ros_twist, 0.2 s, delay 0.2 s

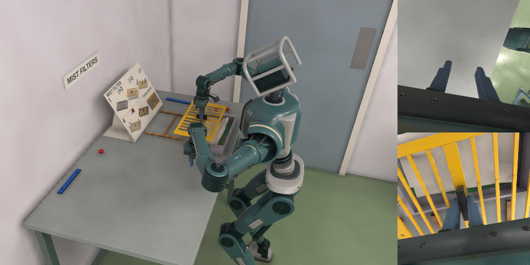R 405 -192 100, 1 -1 -100, 0 100 -1, 14. L 309 226 111, -1 -11 -99, -100 1 1, 44. Base. Camera -23 1451 1171, 21 -79 -57, -96 -27 2

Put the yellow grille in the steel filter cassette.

right_twist: {linear: {x: -0.080, y: -0.004, z: -0.007}, angular: {x: 0.00, y: 0.00, z: 0.00}}
right_gripper: {position: 0.000}
left_twist: {linear: {x: 0.000, y: 0.000, z: 0.000}, angular: {x: 0.00, y: 0.00, z: 0.00}}
left_gripper: {position: 0.044}
cmd_vel: {linear: {x: 0.000, y: 0.000}, angular: {z: 0.00}}
